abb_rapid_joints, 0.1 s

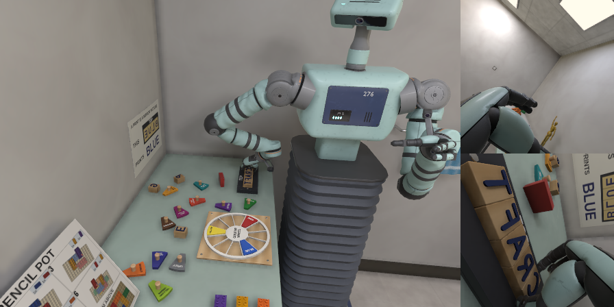R joints -13 58 -104 122 49 -126 -134, -211 -335 34, -50 0 -86, 0 -100 0, 23, tips 13 15 104, 13 64 106, 5 38 52. L joints 22 0 -13 129 35 -55 88, 455 8 480, 31 -95 4, -92 -31 -24, 81, tips 13 10 103, 18 -89 104, 3 -89 105. Torso joints 333. Base. Camera 1023 -324 710, -90 -8 -43, -10 99 3
T_ROB_R: MoveAbsJ [-13.0,58.4,-104.1,121.8,49.5,-125.7,-133.7], vmax, fine, tool0;
T_ROB_R: g_MoveTo 23.2;
T_ROB_R: Set_thumb [13.2,15.2,104.2];
T_ROB_R: Set_index [12.9,64.0,105.6];
T_ROB_R: Set_middle [5.2,38.0,52.2];
T_ROB_L: MoveAbsJ [21.7,-0.3,-13.4,129.3,35.3,-54.8,87.8], vmax, fine, tool0;
T_ROB_L: g_MoveTo 80.6;
T_ROB_L: Set_thumb [12.7,10.3,103.3];
T_ROB_L: Set_index [17.8,-89.0,104.3];
T_ROB_L: Set_middle [3.4,-89.5,105.3];
Set_torso [332.8];
Set_base [0.0,0.0,0.0];

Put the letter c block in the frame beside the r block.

T_ROB_R: g_MoveTo 24.0;
T_ROB_R: Set_thumb [13.1,13.9,104.2];
T_ROB_R: Set_index [12.9,65.0,105.6];
T_ROB_R: Set_middle [5.2,38.0,52.1];
Set_base [0.0,-0.1,0.0];
